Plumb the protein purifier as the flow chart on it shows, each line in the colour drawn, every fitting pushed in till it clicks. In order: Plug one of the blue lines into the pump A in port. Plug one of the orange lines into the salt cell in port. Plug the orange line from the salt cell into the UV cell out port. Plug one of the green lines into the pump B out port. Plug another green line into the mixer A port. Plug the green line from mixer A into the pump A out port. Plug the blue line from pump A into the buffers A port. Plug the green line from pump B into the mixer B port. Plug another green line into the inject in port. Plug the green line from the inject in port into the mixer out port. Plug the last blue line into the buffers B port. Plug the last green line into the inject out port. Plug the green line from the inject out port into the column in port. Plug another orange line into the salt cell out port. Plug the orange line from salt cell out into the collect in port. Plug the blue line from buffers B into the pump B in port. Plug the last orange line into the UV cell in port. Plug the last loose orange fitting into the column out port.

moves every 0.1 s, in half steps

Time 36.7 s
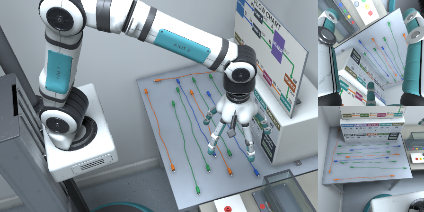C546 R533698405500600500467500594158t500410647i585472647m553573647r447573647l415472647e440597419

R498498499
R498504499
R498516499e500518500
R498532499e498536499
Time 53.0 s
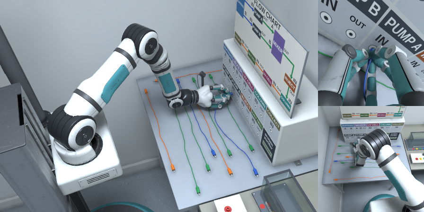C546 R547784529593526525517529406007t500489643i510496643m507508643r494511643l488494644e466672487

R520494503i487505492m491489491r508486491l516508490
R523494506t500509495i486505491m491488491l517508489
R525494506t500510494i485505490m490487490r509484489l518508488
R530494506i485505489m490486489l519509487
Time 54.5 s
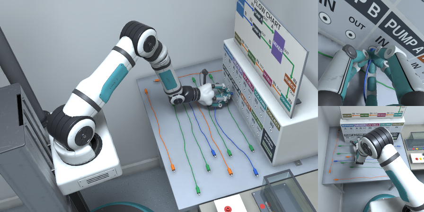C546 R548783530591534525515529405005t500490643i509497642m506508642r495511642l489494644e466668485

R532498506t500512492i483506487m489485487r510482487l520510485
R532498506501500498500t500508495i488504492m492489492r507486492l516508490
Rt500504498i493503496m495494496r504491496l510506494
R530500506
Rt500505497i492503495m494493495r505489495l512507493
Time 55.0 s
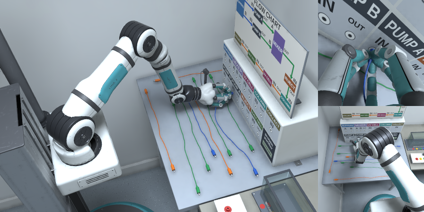C546 R548783530590535525515528405007t500489643i510496642m506508643r495511643l488493644e466668485

Rt500506497i491503494m493492494r506488494l513508492
R528500505t500507496i489504493m493491493r506487492l514508491
R520496504499500508500t500508496m492490493r507486492l515508491
R514494503497500516500t500509495i487505492m492489492r508486491l516509490
R520496503498500512500i486505491m491488491r508485491l517509489
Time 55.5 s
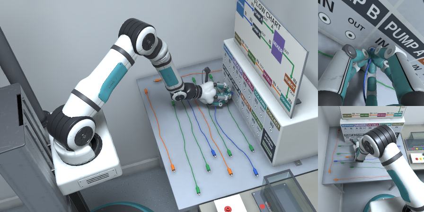C546 R548783530588541524513528405006t500489643i510496643m506508643r495511643l489493644e466665483

R528500505t500510494i485505490m490487490r509484490l518509488
R532500506t500509495i487505491m491489491r508485491l517509489
R532502506t500510494i486505491m491488490r509484490l518509488
Ri485505490m490487490r509483489l519510487
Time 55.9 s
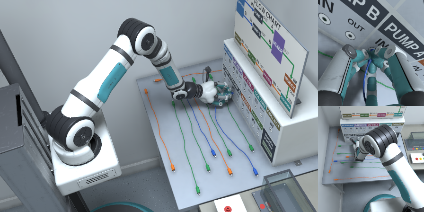C546 R549783530587543524513528405006t500490643i509497642m506508642r495511643l489493644e466664483

Rt500511493i484505489m490486489r510482488l520510486
Rt500512493i483506488m489485488r510482487l521510485
Rt500512492i482506487m489485487r511481486l521511484
R528502505t500513491i481506486m488484486r511480485l522511483
R515500501t500514491i480507485m487483485r512479484l523511482
R503500499t500511493i484505489m490487489r509484489l518509487
R501500498t500504498i495502497m496495497r504494497l507503497
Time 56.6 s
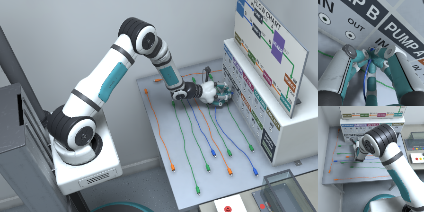C546 R548783530587542524513528405006t500489643i509496642m506508642r495511643l489493644e465664483

R501500496t500500499i501500500m499500500r500501500l499500500
Rt500499500m500501500l499500500
R501500496
R499500497t500500499i500500499m500501499r499501500l499500499
R497500497t500498499i502500499m501502499r498503500l497500499
R491498495t500497499l497499500
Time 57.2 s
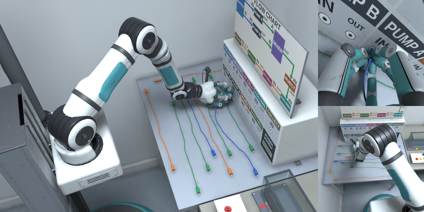C546 R548783530587542524513528405011t500487643i512496643m508510643r493513643l486492644e465664483

R487498494
R481496494t500497501i502499501m501502501r499501501l498500501
R479496493t500496503i505498503m503504503r497502503l497501502
R482494492499500504500t500495503i506498504m504505504r496502503l496501502
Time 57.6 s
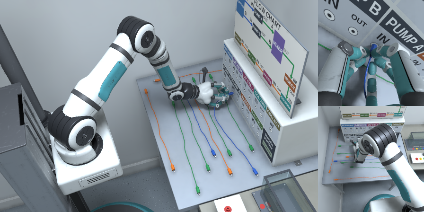C546 R545783529587542524513528405018t500483644i515495643m509512643r491516644l483492645e464662483

R484490492497502508500t500496502i506498503m504505503r496502502l496501502
R478482489496504511500t500497501
R471478480495506515500t500498501m502503501l498500501
R474472464494512517500i502500501r499501501
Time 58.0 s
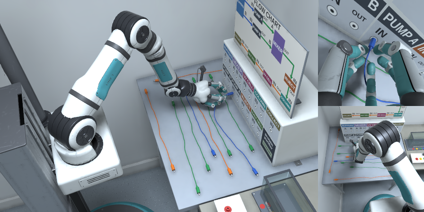C546 R540780526584550521508526404027t500478646i520493646m513517646r488517646l480493646e460655481

R479470449494518517500l499500500
R488468435497526514500
R494468424498532512500
R497472419498534512500
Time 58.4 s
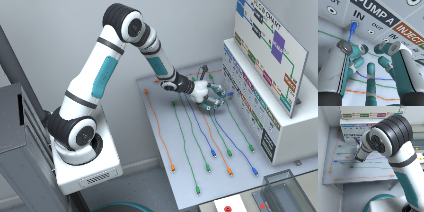C546 R537774512580559504488524404029t500478646i521493647m513518647r487518647l479493646e457645475

R499476420498534512500
R499482422500534513500
R499488422502534513500
R500492424502534513500
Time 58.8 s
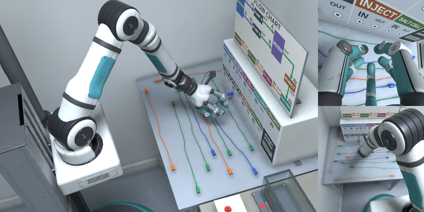C546 R536770495573567485462522410029t500478646i521493647m513518647r487518647l479493646e456639469

R499496426504534514500
R499496426506534513500
R499496428506534513500
R500498430506534513500
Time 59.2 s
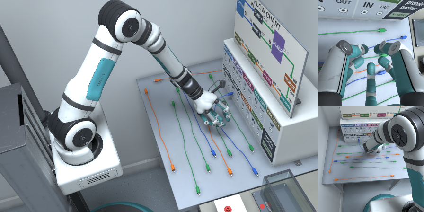C546 R536770479560575471438520424029t500478646i521493647m513518647r487518647l479493646e458636462

R501500433508532513500t500502500i498500500m499499500r501498500l501501500
R500502437508532513500t500502499i496501498m498497498r502497498l503501498
R499504441511532512500t500508496i488504494m493491494r507490494l511504494
R500508443513532513500t500500501i499500500m499500500r500499500l500500501
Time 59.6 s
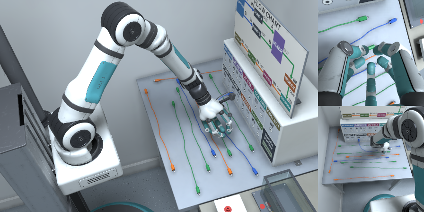C546 R536771465544582464420518443021t500481645i517494645m511515645r489515645l482494645e461635456

R501510446513532513500t500504498i494502497m497495498r504495497l505502498
R501512448513532511500t500508496i490503494m494491495r507491494l510503495
R499512447513532511500t500499500i502499501m502502501r499502501l498499501
R501510448513530511500t500495503i507498504m504505504r495506504l494498504
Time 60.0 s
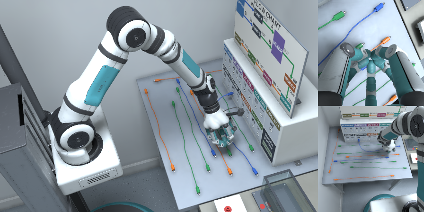C546 R535774453527589464407515466009t500486643i510496642m507510642r494509642l489496642e465635450

R500512449516530509500
R499514453516530508500m502503502l496499502
R501516460516530508500
R501520471516528508500
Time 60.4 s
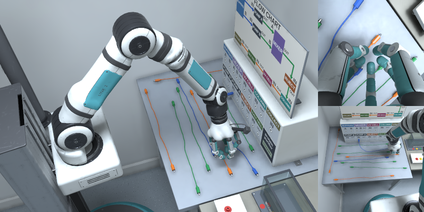C546 R535778444514595471401511490024t500480647i518494646m512516646r488516646l481494647e469636443

R500520481515522507500
R499516489511516506500
R497510495507510504500
R496506499504504501500
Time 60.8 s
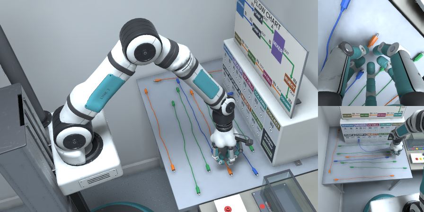C546 R535782442506597477400507503024t500480647i518494646m512516646r488516646l481494647e473639440

R498500499
hold
hold
R508512488502502501500
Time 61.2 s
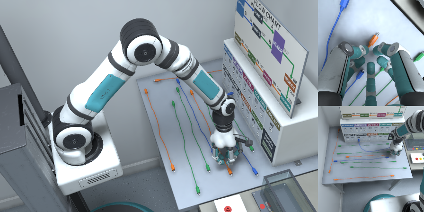C546 R535782442506597478400507504024t500480647i518494646m512516646r488516646l481494647e473639440

R514526477
R512532477
R505528485
R501522492
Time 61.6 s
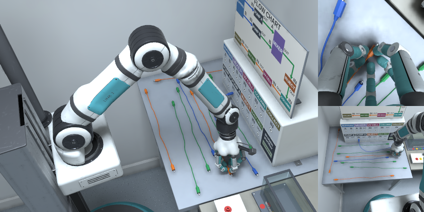C546 R538789438505598479400506505024t500480647i518494646m512516646r488516646l481494647e478644438

R499514496
R499510497
R499508497
R497508495
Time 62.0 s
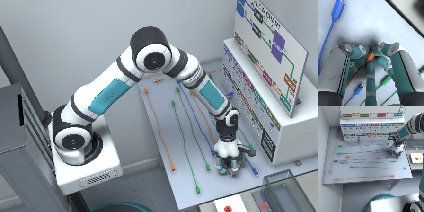C546 R538791437506597478400507505024t500480647i518495645m512516646r488516646l481494647e479645438

R499506489
R500506487i502499502
R499506489500500500500t500502500m499499500r501499500l502501500
R497506497489500496500t500501500i502499502l501500500
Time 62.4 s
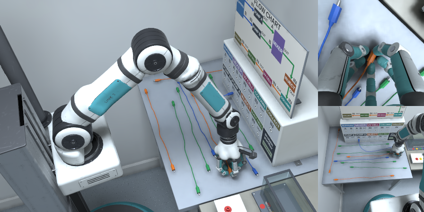C546 R538792435506597477400507505023t500481647i519494646m512516646r488516646l482494646e479646437

R497502501475500494500t500504498i497501498m497496498r503496498l505502497
R496500505469500492500t500505497i493502496m496494496r504494496l507502496
R496500505469500492500l506502497
R497494503477500494500t500503498i494502497m497496497r503495497l506502497
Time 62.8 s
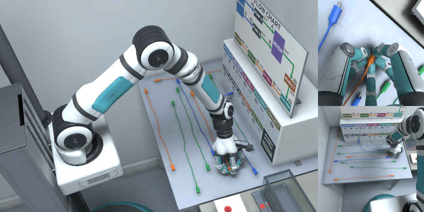C546 R538792436511589457401513503012t500485644i515495644m508511643r492512644l487495644e480649445

R497490501483500494500t500501500i496501498m499499499r502498499l503502499
R500490500t500502499i495502497m497497498r503496498l505502497
R500492500
R498488499496500499500t500502499m497496498
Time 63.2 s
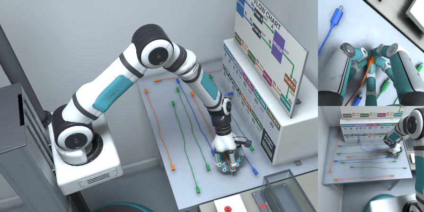C546 R538790436513587452401515502011t500486644i514496644m508510643r493511643l488495643e479649448

R498482499492500497500t500502499l504502498
R497472501487500496500
R497466501484500497500i495501498
R499476502
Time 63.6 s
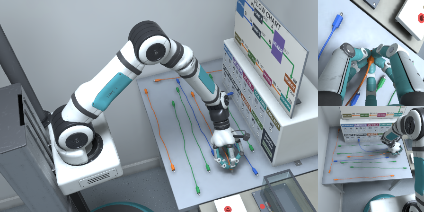C546 R538784437515581444402518500010t500486644i514495644m508510643r493511643l488495644e477648450

R501490498
R499498497
hold
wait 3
R499500497
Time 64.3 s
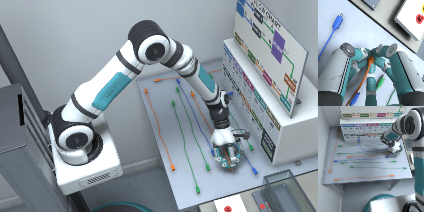C546 R538784437514581444402518500010t500486644i514495644m508510643r493511643l488495644e477647450

Ri496502498
hold
hold
R497496501496496499500t500508496i488504493m492491493r506490493l511505493
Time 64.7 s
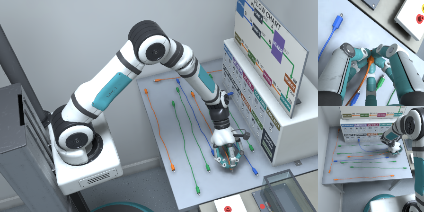C546 R538784436514581444402518500010t500486644i514496644m508510643r493511643l488495644e477647450

R497494503494492498500t500515491i479507485m487483485r512483486l521508485
R496490505490486499500t500516489i477508482m486481482r514481483l523509482
R496486507486480497500t500515490i478507483l522508483
R498484512482474496500l521508484
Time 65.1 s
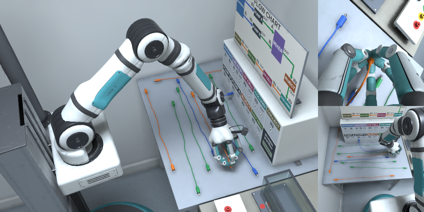C546 R537782438522577439402519489007t500488643i512496643m507509642r494509642l489496643e475647453

R501484517480470496500
R501484522481470494500
R504486525482470492500
R506486527482470492500
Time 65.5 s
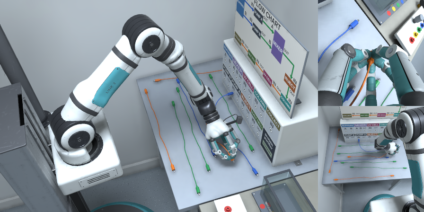C546 R539778443539566436409519464007t500488643i512496643m507509642r494509642l489496643e472647459

R508486528484468492500
R507488530485468493500
R507490530486468491500
R508492532487468489500
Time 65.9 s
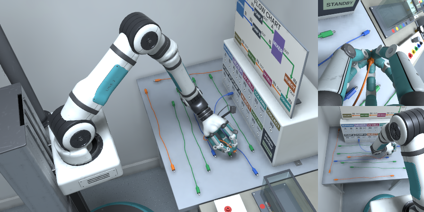C546 R541776450558556440421519441007t500488643i512496643m507509642r494509642l489496643e470648463

R510494533486468491500
R510498535486468491500
R510500535489466490500
R511502535491466489500m486481483r512482485l521509484
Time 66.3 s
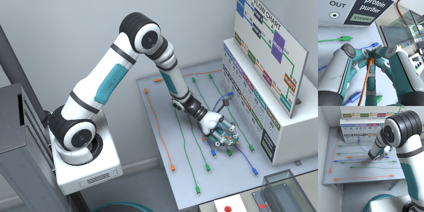C546 R544775458575545452440517422007t500488643i512496643m507509642r494509642l489496643e470651467

R511502535493466489500
R511508535494466492500
R511510535495466490500
R512516534497464491500
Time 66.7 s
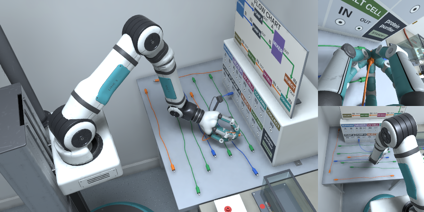C546 R547777468588537471463516408007t500488643i512496643m507509642r494509642l489496643e471655470

R512520534499464491500
R513522530503464492500
R516520528507464492500t500516490i477507483r513481484l522508483
R521516520509466491500
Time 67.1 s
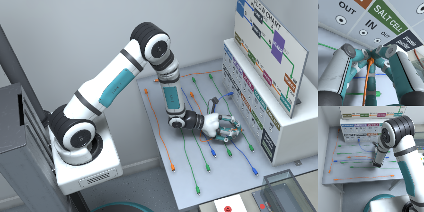C546 R551781476595532496490519402007t500488643i512496643m507509642r494509642l489496643e477661468

R523512514511468491500
R525506508513470492500
R525502502513474492500
R520502498510482495500
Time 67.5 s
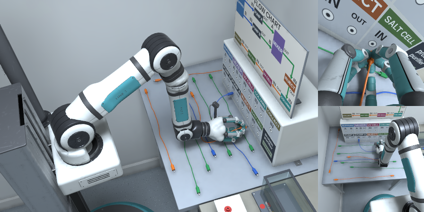C546 R556783479595525520513527405007t500488643i512496643m507509642r494509642l489496643e484667460

R511500499508488496500
R504498499
hold
hold
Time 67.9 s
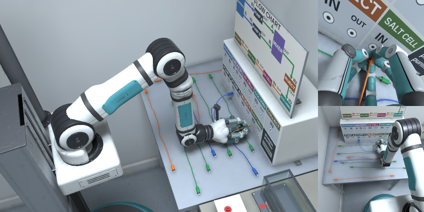C546 R558784479594523525518530406007t500488643i512496643m507509642r494509642l489496643e486668458

hold
R506498500502498501500
R513498500
R515500501
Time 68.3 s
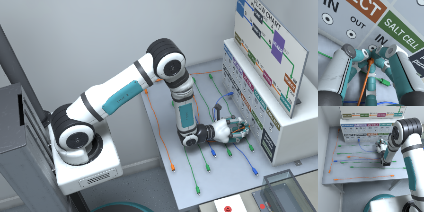C546 R559784480594523526519531407007t500488643i512496643m507509642r494509642l489496643e487669457

R512500502
R510498501
R509496499
hold
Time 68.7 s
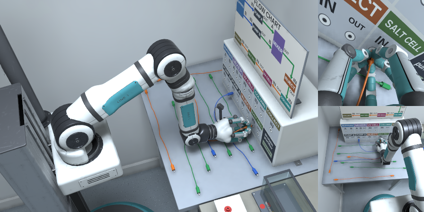C546 R561784480594523527519531407007t500488643i512496643m507509642r494509642l489496643e487669457

hold
R504496499501500498500t500519486i473508478m484478478r516478479l527510478
R504498499502502494500t500523481i468510470m481473471r519473471l532512470
R506498500502502494500t500524481i467510469m480472470r520473470l533512469
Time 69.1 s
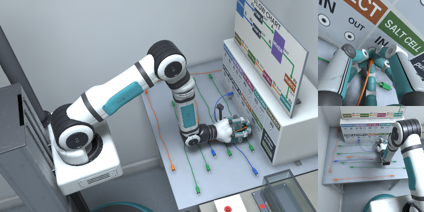C546 R562784480594521526519531407006t500489643i512497643m507509642r494509642l490496642e487670457

R508498501502502494500m480472469
R511498499i467510469
R515498501
R516498501
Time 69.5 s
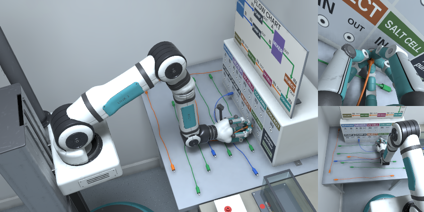C546 R563784481595519526519531407006t500489643i511497643m507509642r494509642l490496642e488672457

R518498502
R518498502
R520498503
R520500503
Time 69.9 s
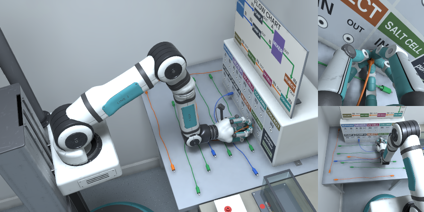C546 R563784481595519526519531407006t500489643i512497643m507509642r494509642l490496642e488672457

hold
R520500503
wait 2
R511500499
R503498499t500518487i474508479m484478479r515478480l526509479
R501498498t500507496i490503494m494492494r506492494l510503494
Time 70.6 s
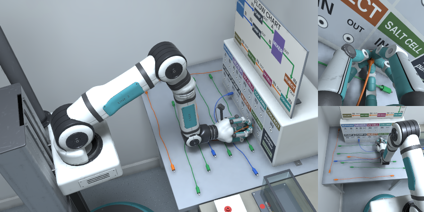C546 R563784481595519526519531407006t500488643i512496643m507509642r494509642l490496642e488672457

R501498498t500499500i499500500m499500500r500499500l501500500
R501498498i500500499m500501500r500501500l499500500
R501498498t500500499i500500499
R499498497t500500499i500500499m500500499r500500499l500500499
R495498496t500499499i501500499m500501499r499501499l499500499
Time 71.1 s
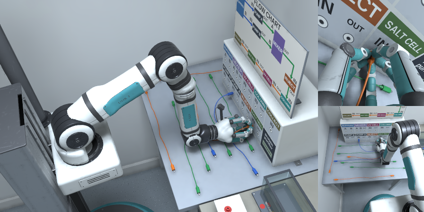C546 R563784481595519526519531407011t500486643i514496643m508511643r493511643l488495643e488672458

R491498495m500501499
R487498496
R483496494
R481496494
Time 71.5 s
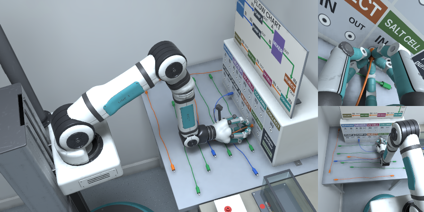C546 R560784480595519526519531407013t500485642i515496643m508512642r492511642l487495642e488671458

R485494495499500504500t500498501i501500501m501501501r499501501l498500501
R489494494497500509500t500496503i504499503m503504503r497504503l495499503
R489490494494500517500t500494503i505498503m504505503r496505504l493498503
R485486495492500525500t500495503i505498503m504505503r496505504l494498503
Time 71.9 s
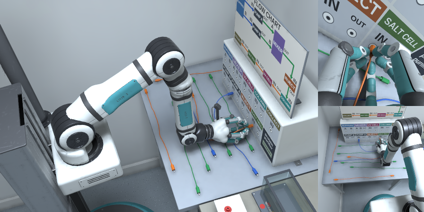C546 R558783479593526525517530406020t500482645i518495645m510514644r490514644l483494644e486666457

R481482494492500529500l496499502
R477480494491500533500t500498501r498502501
R473478499489498532500m501501501l498500501
R468476508486494529500t500499500
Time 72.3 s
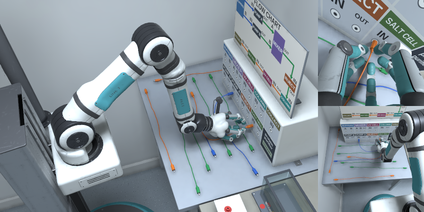C546 R552780479584549523511526404027t500478646i521494646m513517646r487518646l480493646e478650454

R463472517482486523500
R457468528479480518500
R453468535479476514500
R452468537479474512500
